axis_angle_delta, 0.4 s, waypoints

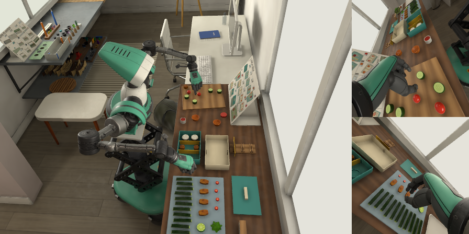R 371 -456 1056, 0 0 -100, 98 17 0, 13, tips 15 33 125, 24 61 125, 6 61 125, -10 40 66, -21 39 59. L 375 286 961, 1 0 -100, -31 95 -1, 27, tips 15 -18 124, 14 -76 125, 6 -44 74, -10 -40 66, -21 -39 60. Base. Camera 475 -1284 2214, -11 72 -69, 99 9 -7

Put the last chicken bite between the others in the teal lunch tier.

right position: 0.0 0.0 0.0; gripper: 1.3; thumb: 0.0 0.0 0.0; index: 0.0 0.0 0.0; middle: 0.0 0.0 0.0; ring: 0.0 0.0 0.0; little: 0.0 0.0 0.0
left position: -7.1 14.0 -0.9; rotation: 0.02 0.04 -1.00 22.4; gripper: 2.8; thumb: 0.0 0.0 0.0; index: 0.0 0.0 0.0; middle: 0.0 0.0 -0.1; ring: 0.0 0.0 -0.1; little: 0.0 0.0 -0.1
base: 0.0 0.0 0.0
